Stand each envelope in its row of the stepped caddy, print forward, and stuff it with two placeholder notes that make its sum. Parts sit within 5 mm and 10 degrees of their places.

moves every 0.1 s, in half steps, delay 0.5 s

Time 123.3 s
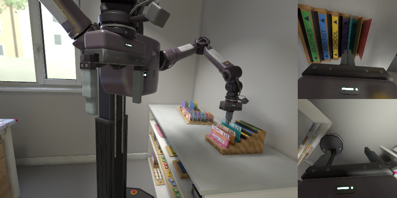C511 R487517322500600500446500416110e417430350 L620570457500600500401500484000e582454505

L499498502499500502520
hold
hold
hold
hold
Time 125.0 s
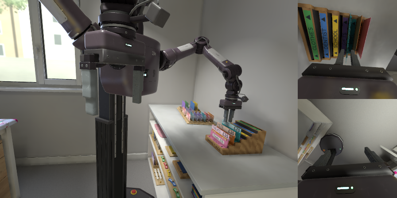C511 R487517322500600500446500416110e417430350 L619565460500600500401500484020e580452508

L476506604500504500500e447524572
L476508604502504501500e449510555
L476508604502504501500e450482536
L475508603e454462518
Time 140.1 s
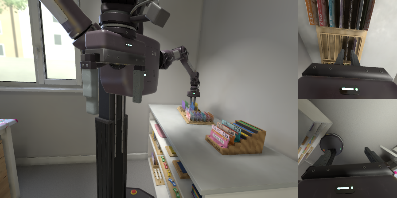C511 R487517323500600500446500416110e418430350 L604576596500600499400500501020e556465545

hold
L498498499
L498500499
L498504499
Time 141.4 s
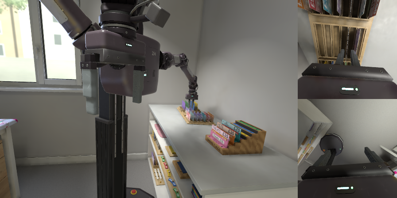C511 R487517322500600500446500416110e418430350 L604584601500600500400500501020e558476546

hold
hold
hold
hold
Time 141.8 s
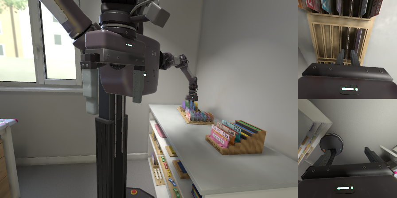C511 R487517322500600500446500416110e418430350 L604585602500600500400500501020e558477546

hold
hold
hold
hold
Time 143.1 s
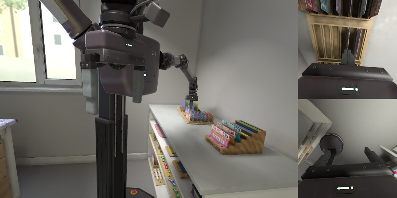C511 R487517322500600500446500416110e418430350 L604585601500600500400500501000e558477546

L500412462
L501422434
L502442412500498500500
L506462401500494500500e484434474
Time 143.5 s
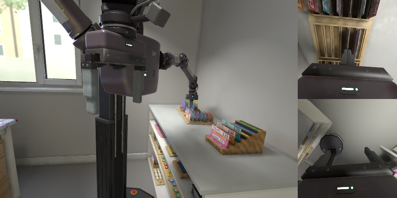C511 R487517323500600500446500416110e418430350 L604582601500600500400500501000e557474546

L507476394e488448474
L506484392497496501500e488458479
L504486391498496499500
L506486392500496500500
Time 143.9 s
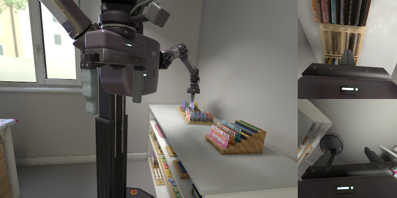C511 R487517322500600500446500416110e418430350 L605565593500600500400500501000e554455543

L506484392500496500500
L506484392
L506484392498496499500
L506486392
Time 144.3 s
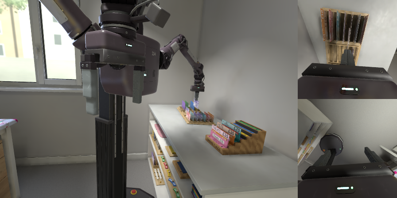C511 R487517322500600500446500416110e418430350 L607558567500600500400500497000e550441537

L506486392499496502500e513494486
L506486392499496502500e519496483
L506486392500496500500
L506486392
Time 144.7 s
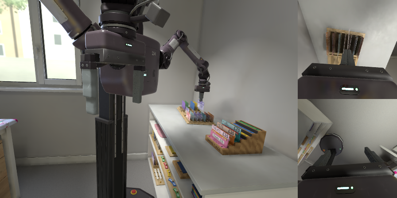C511 R487517322500600500446500416110e418430350 L609555543501600501400501495000e548437534

L505486393498498499500
L505486393498496499500e535504474
L506486392e540502464
L506486392500496500500e541502456
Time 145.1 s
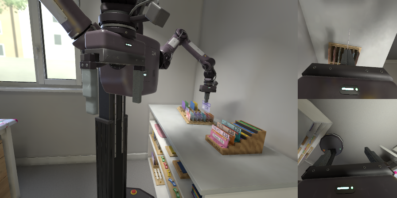C511 R487517322500600500446500416110e418430350 L611553522500600500400500492000e550436532

L506486392498494499500e540500448
L507486393498496499500e541498442
L507488394498496499500e546512447
L505494398500496500500e547524454
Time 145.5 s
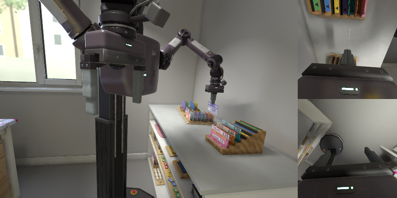C511 R487517322500600500446500416110e418430350 L612550498501600500401501489000e557437528

L504500413e542530458
L503504433e536530466
L502508459497500501500
L501512480
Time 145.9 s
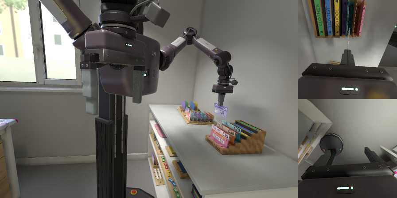C511 R487517322500600500446500416110e418430350 L615547474501600501401501486000e566436517

L499508493498500499500
hold
hold
hold
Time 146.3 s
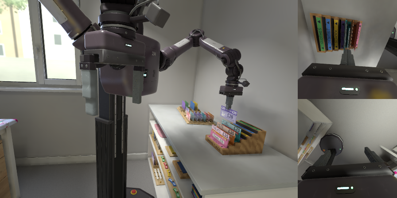C511 R487517322500600500446500416110e417431350 L616547454500600501401501484000e575442508

hold
L498500504
L500500504
hold
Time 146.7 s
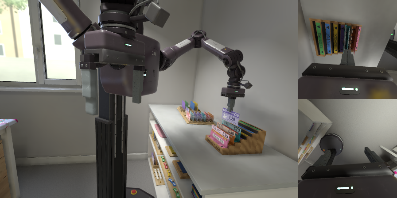C511 R487517322500600500446500416110e417431350 L616549452500600500401500484000e576443506

L498498504
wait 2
L500514500
L502528501
L505538503
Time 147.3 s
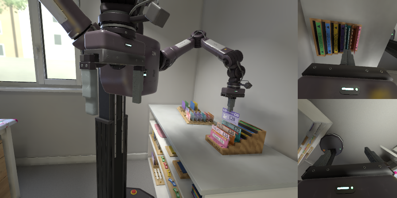C511 R487517322500600500446500416110e417430350 L617549452500600500401500484000e576444506

L508542502
L508534502
L510520503
L510512503
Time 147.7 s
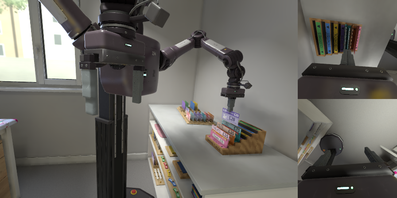C511 R487517322500600500446500416110e417430350 L617550452500600500401500484000e577444506

L505510503
L501514503
L499520502
L499522502
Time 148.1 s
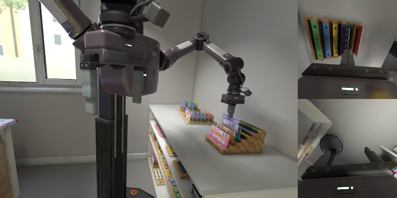C511 R487517322500600500446500416110e417430350 L619559452500600500401500484000e580448503

L497520501
L497514501
L497508501
hold
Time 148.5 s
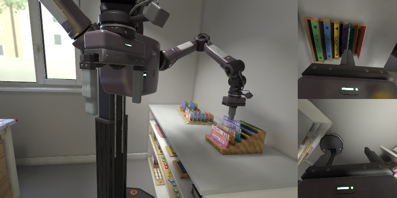C511 R487517322500600500446500416110e417431350 L620563452500600500401500484000e581450502

hold
hold
L497498501500500500520
hold
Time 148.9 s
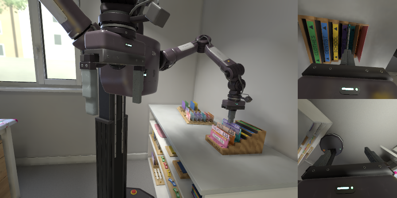C511 R487517322500600500446500416110e417431350 L620567452500600500401500484000e582452501

L499498502
hold
hold
hold
hold
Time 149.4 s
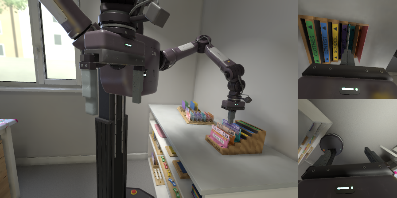C511 R487517322500600500446500416110e417431350 L620567452500600500401500484000e582452501

hold
L497490510
L496482522
L493484537
L493488548500502500500
L493494541500512500500
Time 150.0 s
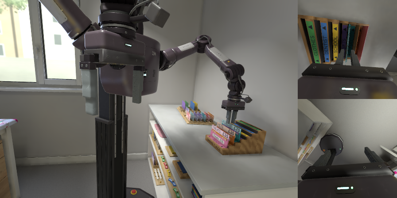C511 R487517322500600500446500416110e417430350 L620567452500600500401500484020e582452501

L496498531500524500500
L495498529500532500500
L494498530500536500500
L495498538500538500500
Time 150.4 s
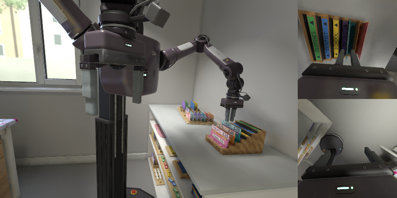C511 R487517322500600500446500416110e417431350 L619565457500600500401500484020e581450505

L494498546500538500500
L492500554500536500500
L493500561500536500500
L491500565500536500500
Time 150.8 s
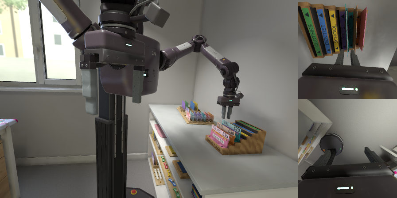C511 R487517322500600500446500416110e417430350 L618564464500600500400500500020e578449511

L491500565501538498500
L491502565501538498500
L492500563502538501500
L492500563502538501500
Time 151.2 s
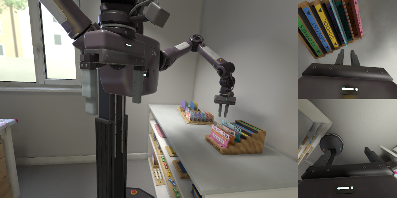C511 R487517322500600500446500416110e417430350 L617564474500600500404500528020e574448517

L491500565500536500500e480484510
L491500565500536500500
L491500565500538500500
L492500563500538500500
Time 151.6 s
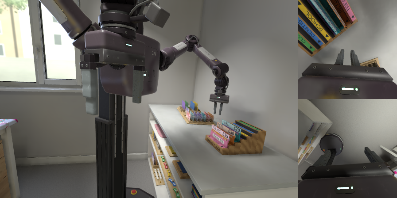C511 R487517322500600500446500416110e417430350 L616564488501600500416501554020e568447524

L490500562501536498500
L492500563501536498500
L491500565500538500500
L491500565500538500500
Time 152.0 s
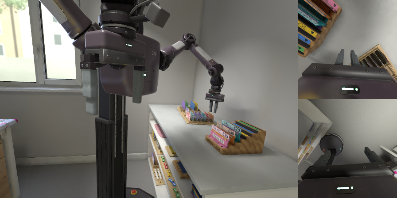C511 R487517322500600500446500416110e418430350 L614565504500600500438500578020e562443528

L492500563500538500500
L492500563500538500500
L490500562500536500500
L490500562501536498500
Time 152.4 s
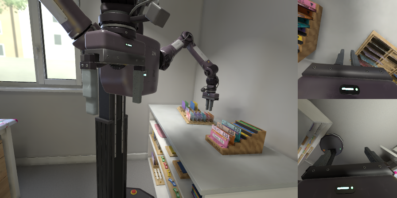C511 R487517322500600500446500416110e418430350 L612565516500600500459500591020e560440528

L491500565501538498500
L491500565500538500500e511502492
L492500563500536500500
L492500563500536500500
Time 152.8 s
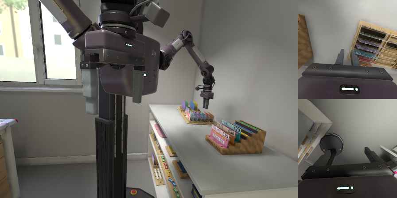C511 R487517322500600500446500416110e418430350 L611565530500600500487500599020e558439528

L490500562500538500500
L490500562500538500500
L490500562501536498500
L490500562501536498500
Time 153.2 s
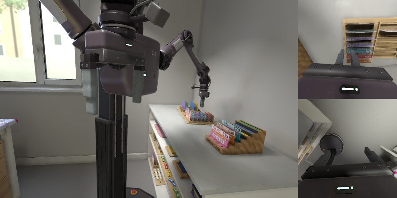C511 R487517322500600500446500416110e418430350 L609566546500600500519500598020e559439527

L492500563500538500500
L492500563500536500500
L490500562500536500500
L490500562500538500500
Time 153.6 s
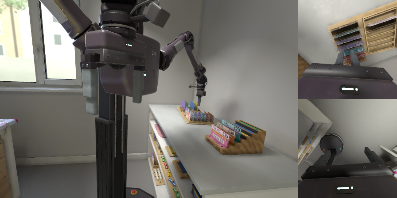C511 R487517322500600500446500416110e418430350 L608566558500600499543501590020e561440527

L490500562501538498500
L491500560501536498500
L492500554500536500500
L493500548500536500500
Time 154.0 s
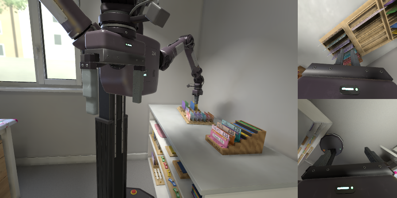C511 R487517322500600500446500416110e418430350 L606567574500600499569500572020e563446530

L493500543501536498500
L494500539501536498500
L492500534500536500500
L494500530500538500500
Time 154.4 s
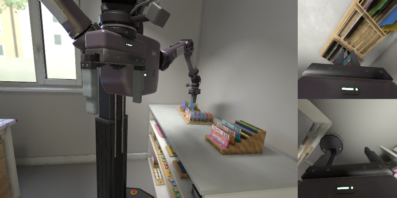C511 R487517322500600500446500416110e418430350 L604567586500600500585500553020e563451533

L495500529500536500500
L493502532501526498500
L493504539501514498500
L493510548500506500500
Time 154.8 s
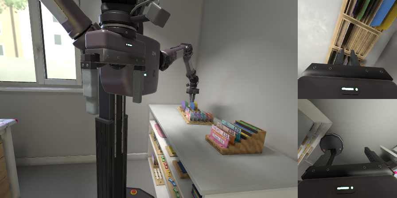C511 R487517322500600500446500416110e418430350 L603568596500600500596500527020e563458537

L492514554
L493516537
L496514518
L497506507
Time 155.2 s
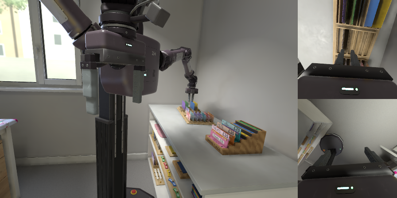C511 R487517322500600500446500416110e418430350 L602568603500600500600500502020e562464540

hold
hold
hold
hold
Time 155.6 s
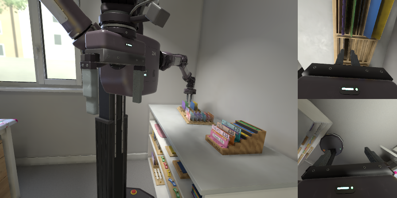C511 R487517323500600500446500416110e418430350 L601572613500600499600500499020e558477546

hold
L496498498
hold
hold
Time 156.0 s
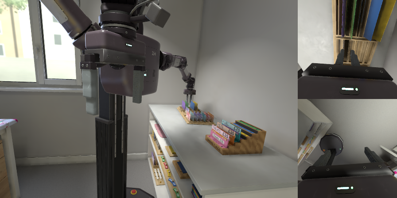C511 R487517322500600500446500416110e418430350 L601573613500600500600500499020e557479546

hold
B499501500
B494507500
B484518500
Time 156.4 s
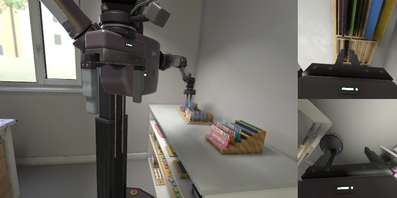C511 R487517322500600500446500416110e418430350 L601573613500600500600500499020e557479546

B474528499
B469533499
B470532500
B477525500
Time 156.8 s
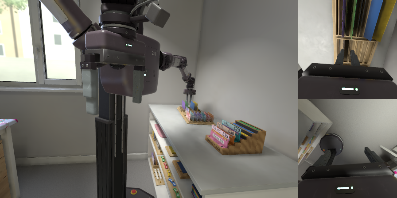C511 R487517323500600500446500416110e418430350 L601572614500600500600500499020e557479546

B488513500
hold
hold
L498492490
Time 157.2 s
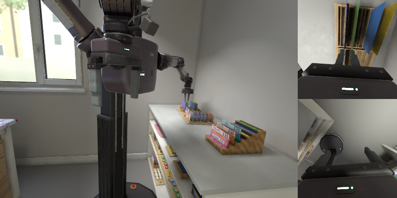C511 R483516340500600500446500416110e414431365 L598573630500600499600500499020e555479560

hold
hold
hold
hold
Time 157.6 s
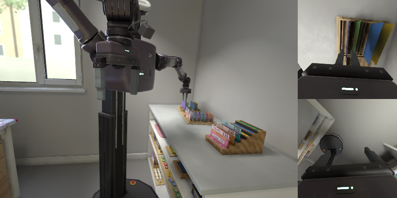C511 R482517346500600500446500416110e413430374 L597573637500600499600500499020e554477570

hold
hold
L493504497
L490518497
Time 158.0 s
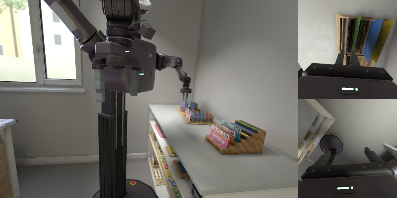C511 R483516346500600500446500416110e413430373 L597573637500600499600500499020e553479569

L492530498
L494534499
L496526500
L496514498
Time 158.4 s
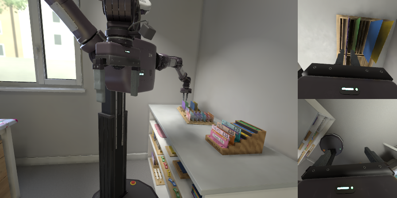C511 R483517345500600500446500416110e413430373 L597573636500600500600500499020e553478570

L496504498
hold
hold
L496498500501500498480
